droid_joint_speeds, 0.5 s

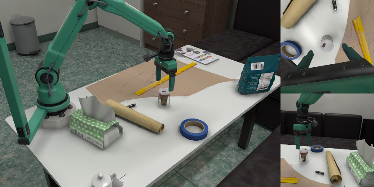R joints -13 28 95 57 -17, 473 109 622, 0 0 -100, -50 87 0, 96. Camera 406 -965 1230, -3 85 -53, 100 4 0

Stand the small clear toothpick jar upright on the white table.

[0.01, 0.08, 0.06, -0.14, -0.01, 0.20]
